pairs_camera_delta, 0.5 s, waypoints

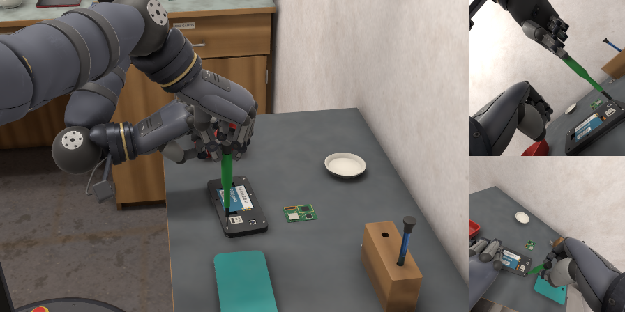R -11 -5 840, 0 83 56, 99 -5 9, 2, tips 15 36 124, 16 60 125, 7 45 62, -10 42 56, -22 42 51. L -20 -14 967, 81 30 51, -55 70 45, 0, tips 21 -44 80, 18 -46 124, 6 -43 74, -10 -40 66, -22 -39 59. Base. Camera 1489, -1 -83 -56

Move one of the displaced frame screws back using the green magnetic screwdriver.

R: position x=+0 y=+0 z=+0 rotation rx=+0.0 ry=-0.2 rz=-0.3 grip=-2 thumb thumb_x=+2 thumb_y=+20 thumb_z=-8 index index_x=+3 index_y=-19 index_z=-8 middle middle_x=+0 middle_y=+0 middle_z=+0 ring ring_x=+1 ring_y=+0 ring_z=+0 little little_x=+1 little_y=-1 little_z=+1 | L: thumb thumb_x=+0 thumb_y=+0 thumb_z=+0 index index_x=+0 index_y=-1 index_z=+1 middle middle_x=+0 middle_y=+0 middle_z=+0 ring ring_x=+0 ring_y=+0 ring_z=+0 | base forward=+1 left=+0 turn_left=+0.0
